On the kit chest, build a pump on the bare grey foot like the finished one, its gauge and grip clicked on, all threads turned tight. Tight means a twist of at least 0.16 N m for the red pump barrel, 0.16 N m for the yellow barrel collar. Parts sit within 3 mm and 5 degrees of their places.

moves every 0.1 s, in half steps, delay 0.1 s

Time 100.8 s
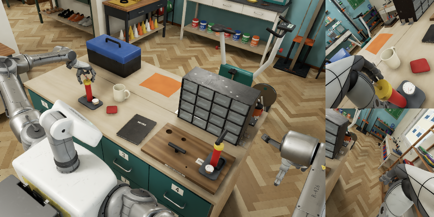C539 R614664374500600500581500558104t509490633i525612635m507613635r489613631e553629284 L395713567499600499422498437052t513483634i526415636m507415636r489457571e336646479

L502498496504424497500
L500498496503420499500
L500498496503412499500
L501498498502404501500e530498525
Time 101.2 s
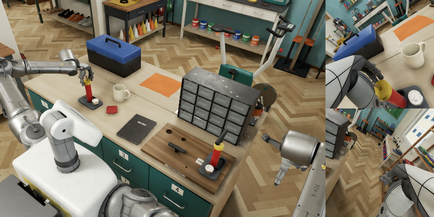C539 R614664375500600500581500558104t509490633i525612635m507613635r489613631e553629285 L395713567500600499480499402052t513483634i526415636m507415636r489457571e333645476

L502498501502398501500
L502496501502396501500e568490547
L498498499501394503500
L499496497499394502500
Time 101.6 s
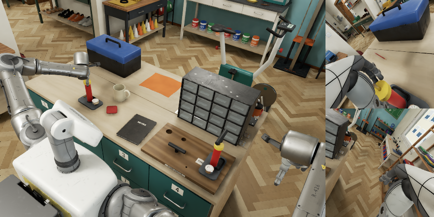C539 R615665375500600500581500558104t509490633i525612635m507613635r489613631e553629285 L396713567501600500546500411052t513483634i526415636m507415636r489457571e341644482

L499498497499394502500e600494551
L499498497498394504500
L499496497498394504500e611504543
L500498496496396503500t500497500i500503500m500502500
